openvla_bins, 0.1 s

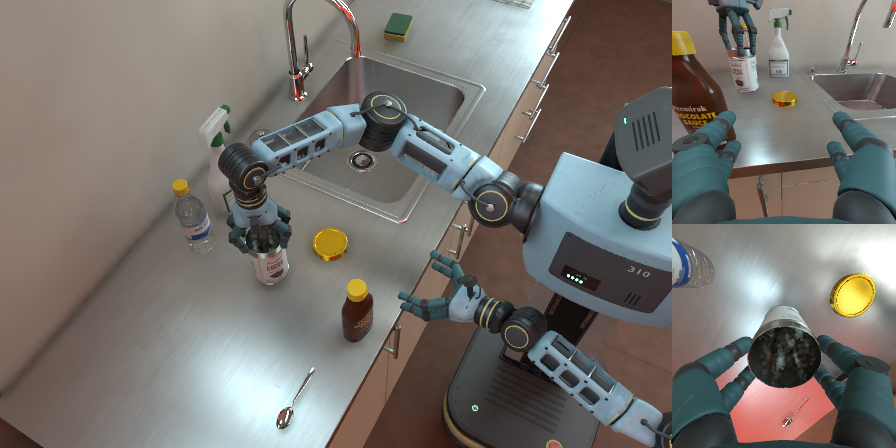R -149 30 1214, 6 58 81, 99 -13 2, 63, tips 19 -38 127, 19 41 131, -19 40 131, -19 -38 130. L 174 117 1207, -77 -35 53, 60 -66 45, 101, tips 19 59 131, 19 -58 131, -19 -58 131, -19 58 131. Camera 1138, -4 -58 -81

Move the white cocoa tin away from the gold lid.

121 129 131 128 128 128 109 128 128 128 128 128 128 128 128 128 128 128 128 128 128 128 128 128 128 230 128 128 128 128 128 128 128 128 128 128 128 128
